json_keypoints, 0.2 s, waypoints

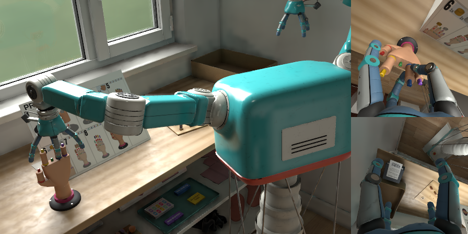R 437 -324 328, 0 0 -100, 0 100 0, 126, tips 0 -73 123, 72 0 123, 0 72 123, -72 0 123. L 149 711 180, 2 1 -100, 100 8 2, 10, tips 0 12 121, 76 0 122, 0 -12 121, -75 0 122. Base. Camera -936 692 797, 84 -28 -46, -35 -93 -7
{"right": {"points": [437.4, -323.8, 448.1, 437.3, -396.8, 328.0, 437.3, -250.7, 328.1], "thumb": [0.0, -72.6, 123.2], "index": [72.4, 0.0, 123.3], "middle": [0.0, 72.4, 123.3], "ring": [-72.4, 0.0, 123.3]}, "left": {"points": [147.2, 709.8, 299.6, 164.3, 712.4, 179.8, 133.9, 710.0, 179.3], "thumb": [0.0, 11.6, 121.3], "index": [76.0, 0.0, 121.6], "middle": [0.0, -12.3, 121.3], "ring": [-75.3, 0.0, 121.7]}, "base": [0.0, 0.0, 0.000]}

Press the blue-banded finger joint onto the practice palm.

{"right": {"points": [437.5, -323.7, 448.0, 437.3, -396.7, 328.0, 437.4, -250.6, 328.0]}, "left": {"points": [147.2, 709.5, 298.6, 165.2, 712.1, 178.9, 132.5, 709.5, 178.4], "thumb": [0.0, 13.7, 121.6], "index": [75.7, 0.0, 121.8], "middle": [0.0, -14.6, 121.4], "ring": [-75.4, 0.0, 121.6]}}
